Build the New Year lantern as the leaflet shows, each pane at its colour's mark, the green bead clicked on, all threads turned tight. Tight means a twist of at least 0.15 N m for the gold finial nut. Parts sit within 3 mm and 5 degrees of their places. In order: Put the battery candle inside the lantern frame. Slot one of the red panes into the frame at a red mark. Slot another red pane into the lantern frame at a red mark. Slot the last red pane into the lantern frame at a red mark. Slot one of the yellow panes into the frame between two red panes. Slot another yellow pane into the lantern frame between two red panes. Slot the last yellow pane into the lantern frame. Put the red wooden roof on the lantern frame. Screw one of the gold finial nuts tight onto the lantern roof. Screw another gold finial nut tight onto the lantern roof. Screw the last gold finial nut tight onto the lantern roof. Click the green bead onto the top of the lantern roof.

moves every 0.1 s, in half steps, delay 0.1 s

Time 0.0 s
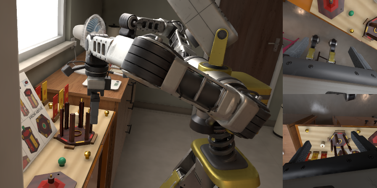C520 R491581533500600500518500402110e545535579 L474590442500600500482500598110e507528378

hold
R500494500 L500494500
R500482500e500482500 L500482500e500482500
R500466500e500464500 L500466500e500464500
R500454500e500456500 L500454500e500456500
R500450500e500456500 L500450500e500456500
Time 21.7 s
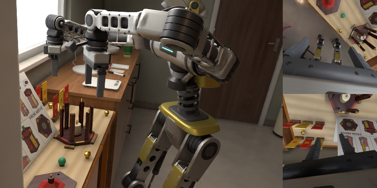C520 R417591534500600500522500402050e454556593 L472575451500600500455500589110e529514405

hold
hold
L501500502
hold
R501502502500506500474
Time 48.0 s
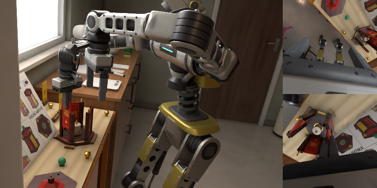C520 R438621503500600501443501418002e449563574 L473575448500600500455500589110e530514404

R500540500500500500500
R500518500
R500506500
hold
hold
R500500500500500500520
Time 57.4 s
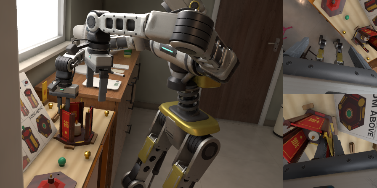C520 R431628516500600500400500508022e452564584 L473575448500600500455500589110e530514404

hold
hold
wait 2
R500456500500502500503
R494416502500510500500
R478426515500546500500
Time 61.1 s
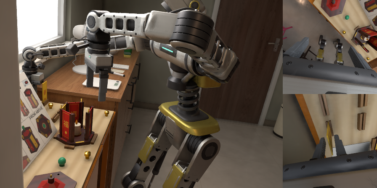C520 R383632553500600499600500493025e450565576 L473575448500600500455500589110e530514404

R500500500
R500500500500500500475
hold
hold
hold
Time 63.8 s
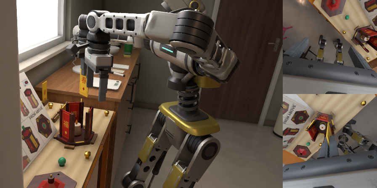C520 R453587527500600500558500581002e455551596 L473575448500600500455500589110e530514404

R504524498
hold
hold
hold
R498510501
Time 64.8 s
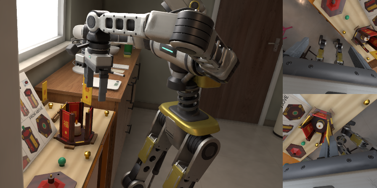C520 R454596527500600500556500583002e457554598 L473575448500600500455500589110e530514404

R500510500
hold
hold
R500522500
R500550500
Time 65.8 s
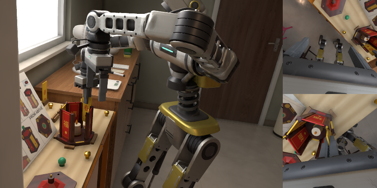C520 R454623527500600501556499583002e459564598 L473575448500600500455500589110e530514404

R500540500
R500518500
R500506500
hold
hold
R497502499500500500520
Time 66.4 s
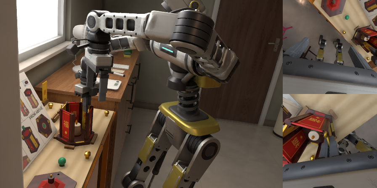C520 R454628527500600500556500583002e460566598 L473575448500600500455500589110e530514404

hold
R500500500
hold
hold
hold
R498452501500498500500
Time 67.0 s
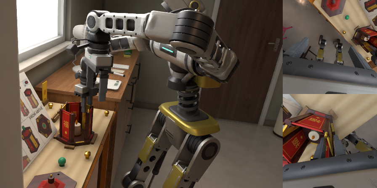C520 R454628527500600500556500583022e460566598 L473575448500600500455500589110e530514404

R495408504500492500503e492460508
R477406523500470500500
R456426544502446499500
R436450561499436498500
R425472570499434498500
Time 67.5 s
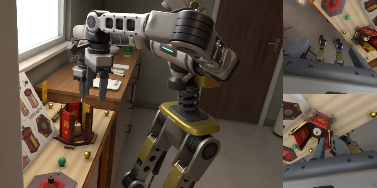C520 R447608534500600500530500595025e462555606 L473575448500600500455500589110e530514404

R421488576500434500500
R421496576501434502500
R421500576501434502500
R421504576500432500500
R421508576500432500500
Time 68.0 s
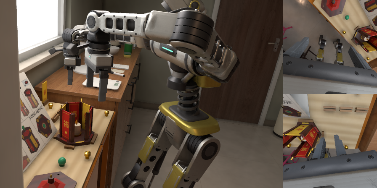C520 R425606555500600500469500595025e468551613 L473575448500600500455500589110e530514404

R421508576501434502500
R421510576501434502500
R420510574500432500500
R419512572500432500500
R422514573501434502500
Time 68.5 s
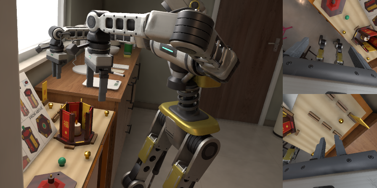C520 R403609576501600500419501558025e465552609 L473575448500600500455500589110e530514404

R425518570501436502500
R428522567501438502500
R448536547501454502500
R471550525501472502500
R489540509501486502500
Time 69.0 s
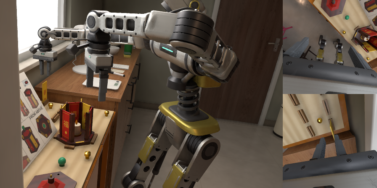C520 R386616592501600500401501512025e457556598 L473575448500600500455500589110e530514404

hold
hold
hold
R502518499
R504538498
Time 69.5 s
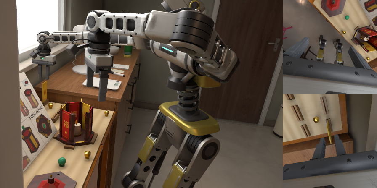C520 R385620593500600500400500508025e457557597 L473575448500600500455500589110e530514404

R502548499
R502548499
R499538498
R500526500
R500514500
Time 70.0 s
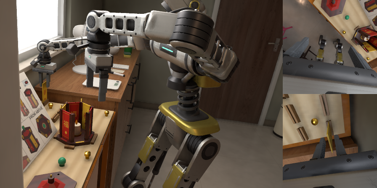C520 R386631593500600500400500508025e456562594 L473575448500600500455500589110e530514404

hold
R500500500
R500498500500500500475
hold
R500500500
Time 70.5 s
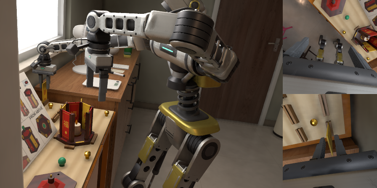C520 R386632593500600500400500508002e456562594 L473575448500600500455500589110e530514404

hold
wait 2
R500466500
R503432497500502500500
R521422472500512500500
R540430445500522500500e528464551
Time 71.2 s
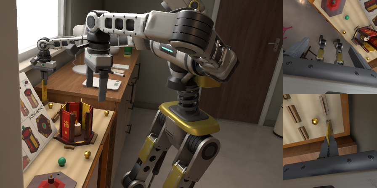C520 R386623592500600500400500510002e459557600 L473575448500600500455500589110e530514404

R551440429499526498500
R559450424499526498500
R560456419499526498500
R559456417499528498500
R560458415499528498500
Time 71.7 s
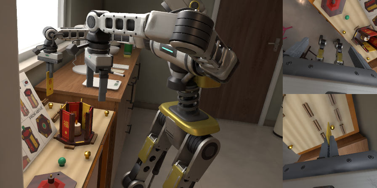C520 R401608572500600500406500533002e464552608 L473575448500600500455500589110e530514404

R561460416499526498500
R561460416500526500500
R560460415500528500500
R560462415499528498500
R560462415499526498500
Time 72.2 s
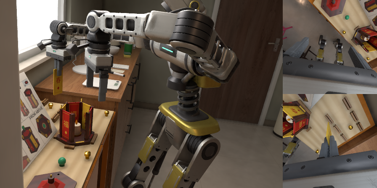C520 R418597548499600500417499556002e461551604 L473575448500600500455500589110e530514404

R561464416499526498500
R561466416499528498500
R560466415500528500500
R562470414500526500500e467482440
R562474414500526500500e468468439
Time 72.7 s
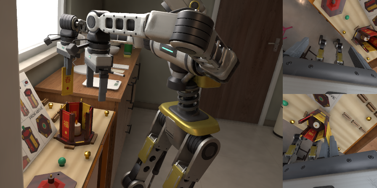C520 R435587525500600500434500575002e452550590 L473575448500600500455500589110e530514404

R562480414500528500500e471462434
R563496416499528498500e475478430
R557514422499526498500
R534534451500518500500
R512542482498508501500
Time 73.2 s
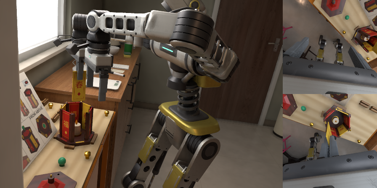C520 R451586503500600501454500589002e446546573 L473575448500600500455500589110e530514404

R503528497497504499500
R499510503
hold
R500500500
R500502500
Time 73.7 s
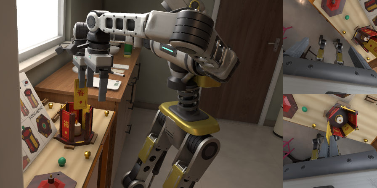C520 R452591502500600500456500590002e446548573 L473575448500600500455500589110e530514404

R500510500
R500520500
R498522501
R498518501
R500518500
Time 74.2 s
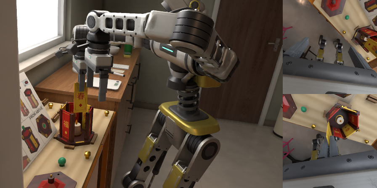C520 R452595502500600500456500590002e447550573 L473575448500600500455500589110e530514404

R500516500
R500510500
hold
hold
hold
R500522500
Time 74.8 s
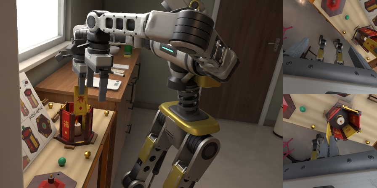C520 R452598502501600500456500590002e447551574 L473575448500600500455500589110e530514404

R500548500
R500574500
R498592501
R498596501
R500588500
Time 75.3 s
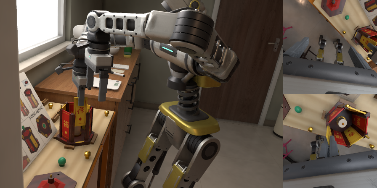C520 R452616502501600500456500590002e448560574 L473575448500600500455500589110e530514404

R498566501
R498542501
R498520501
hold
hold
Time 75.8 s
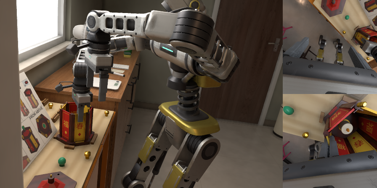C520 R452628502500600500456500590002e450565574 L473575448500600500455500589110e530514404

R498502501500500500520
hold
hold
hold
R502496499
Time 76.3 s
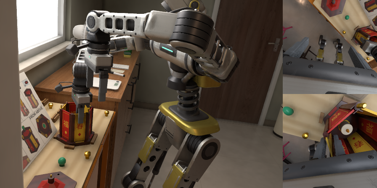C520 R452629502500600500456500590022e450565574 L473575448500600500455500589110e530514404

R500470500
R500434500
R500416500e489458500
R500416500
R500416500
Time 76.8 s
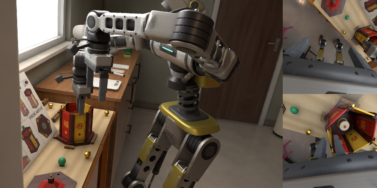C520 R452614502500600500456500590022e448557574 L473575448500600500455500589110e530514404

R500416500
R500416500
R500418500
R500446500
R501480497
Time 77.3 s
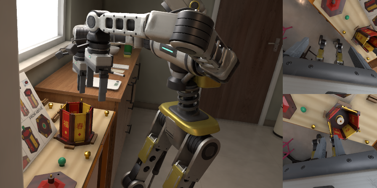C520 R452592502500600499456501590022e446548573 L473575448500600500455500589110e530514404

hold
R500502500
hold
B499500507
B498500521
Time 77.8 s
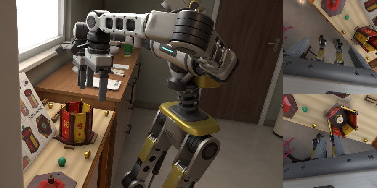C520 R452591501500600500456500590022e446548572 L474575448500600500454500589110e531514404

R501500497 B496500537
L501500497 B495500551
B494500561
L502500499 B493499565
B493499564
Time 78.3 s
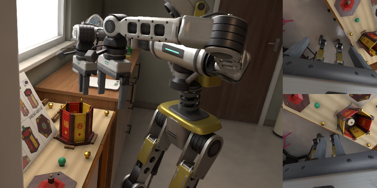C520 R459591482500600500439500579022e439548551 L491575434500600500437500578110e556514403

R500500500 B494500559
B495500550
B496500536
R499500503 B498500519
hold
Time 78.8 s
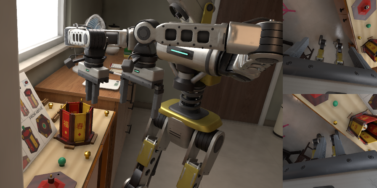C520 R468591468500600500427500568022e437548533 L508575426500600500425500567110e577514406

L496500502
R498500501
L500500500
hold
hold
hold
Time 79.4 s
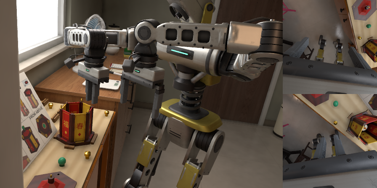C520 R468591469500600500427500568022e437548533 L507575426500600500425500567110e576514406

R486534477500502500516
R472568453500506500500
R462576440500508500500
R459566432500508500500
R458562429500506500500
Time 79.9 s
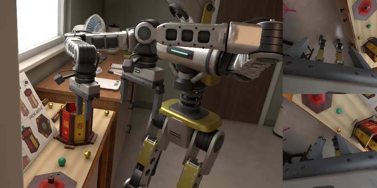C520 R460606456501600500431500572038e440555525 L507575426500600500425500567110e576514406

R455560428499506503500
R454560426499508503500
R455560428498508501500
R457564431498506501500
R460566434499506503500
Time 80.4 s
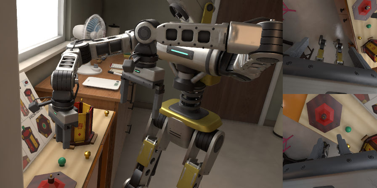C520 R448623437501600501435500576038e448561509 L507575426500600500425500567110e576514406

R474566457
R488558481498502501500
R496536495498502501500
hold
hold
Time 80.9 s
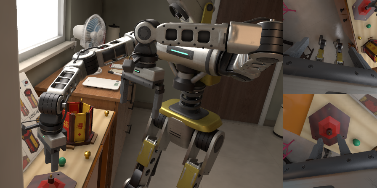C520 R445635431500600500437500578038e455566501 L507575426500600500425500567110e576514406

hold
R499520498
R498540496
R499550498
R499548498
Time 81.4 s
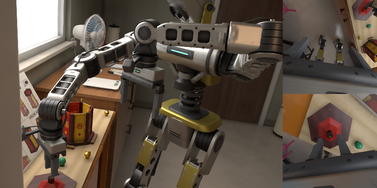C520 R444642431500600500437500578038e458569499 L507575426500600500425500567110e576514406

R500542500
R500528500
R500514500
hold
hold
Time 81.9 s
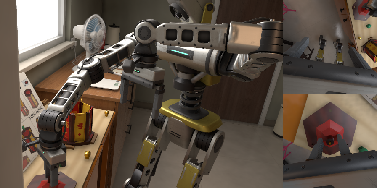C520 R444648431500600500437500578038e461572497 L507575426500600500425500567110e576514406

R500500500500502500462
hold
R500500500500500500500
hold
hold
hold
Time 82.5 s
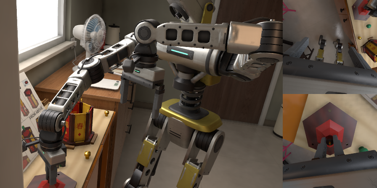C520 R444648431500600500437500578018e461572497 L507575426500600500425500567110e576514406

R500464504
R499428513
R499414533
R501418554
R502424568
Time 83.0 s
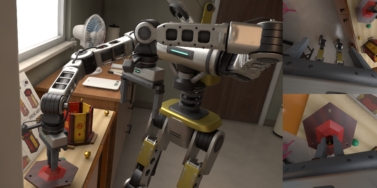C520 R444632437499600500437500578018e449565509 L507575426500600500425500567110e576514406

R503432575
R501436580
R500440584
R500444584
R503448585
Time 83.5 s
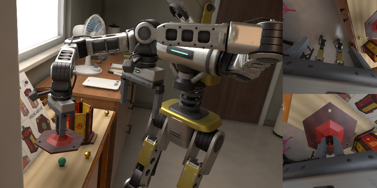C520 R445614459499600500437500578018e439557532 L507575426500600500425500567110e576515405

R504450587
R500450589
R501452591
R501454591
R501458592
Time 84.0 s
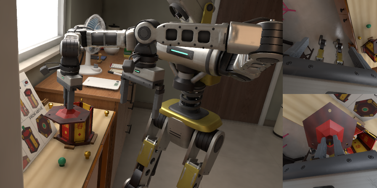C520 R445601484500600500437500578018e437551556 L507575426500600500425500567110e576515405

R501462592
R502468594
R502478594
R502506588
R500534574
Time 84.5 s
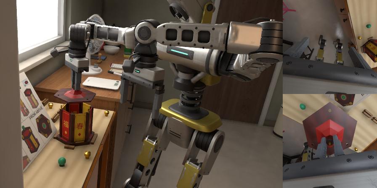C520 R446595509500600500437500578018e445546582 L507575426500600500425500567110e576515405

R500544543
R502540514
R500524500
R499508498
R500500500
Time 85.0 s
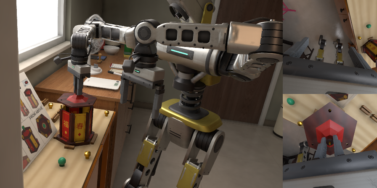C520 R446604515500600500437500578018e448546587 L507575426500600500425500567110e576514405

hold
R500500500
R500508500500502500500
R498518501
R498520501500502500500
R500520500
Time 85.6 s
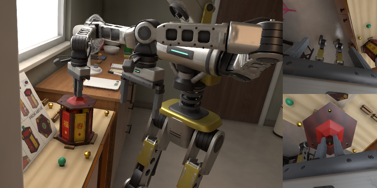C520 R446607515500600500438500579018e448546587 L507575426500600500425500567110e576514406

R500518500
R499516498
R499518498
R500518500
hold
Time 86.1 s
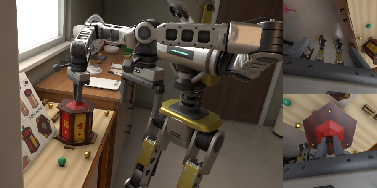C520 R446612515500600500439500579018e448547586 L507575426500600500425500567110e576514406

R502502499
hold
hold
R500500500500500500517
hold
hold
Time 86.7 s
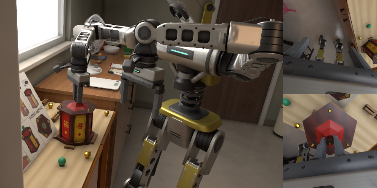C520 R446612515500600500439500579035e448547586 L507575426500600500425500567110e576514406

hold
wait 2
R499456503500490500500
R495418509500476500503
R478428531500460500500
R458462556500444500500
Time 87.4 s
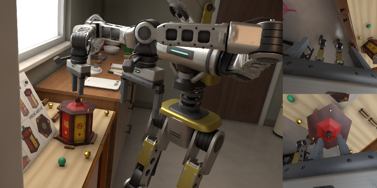C520 R444600518500600500426500567038e450545590 L507575426500600500425500567110e576514406

R447502572500436500500
R447532576500436500500
R445542577500436500500e539492542
R444544575500434500500
R444544575500434500500
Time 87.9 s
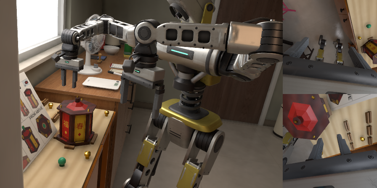C520 R429606538500600499401500512038e461541602 L507575426500600500425500567110e576515406

R445544577500436500500
R444544575501436502500
R444544575501434502500
R444544575500434500500
R446546574500434500500
